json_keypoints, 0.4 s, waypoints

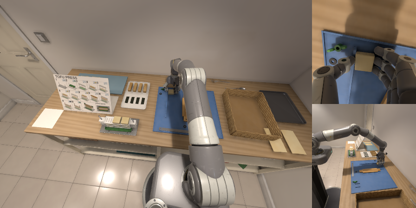R 770 161 32, -1 5 -100, 19 -98 -5, 48, tips 0 -36 175, 30 34 178, 0 36 178, -30 34 178. Base. Head 10 55. Camera 11 169 872, 57 10 -82, 17 -99 0
{"arm": {"points": [770.8, 155.6, 151.8, 763.6, 194.6, 33.5, 776.6, 127.7, 30.3], "thumb": [0.0, -35.6, 175.3], "index": [30.3, 34.1, 177.7], "middle": [0.0, 35.9, 177.6], "ring": [-30.3, 34.2, 178.1]}, "base": [0.0, 0.0, 0.000], "head": [0.173, 0.958]}

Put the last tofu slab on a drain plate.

{"arm": {"points": [764.0, 162.7, 181.2, 757.4, 193.6, 62.5, 768.7, 142.9, 60.1], "thumb": [0.0, -32.6, 175.3], "index": [30.3, 33.1, 177.7], "middle": [0.0, 31.6, 177.9], "ring": [-30.3, 32.6, 177.9]}}
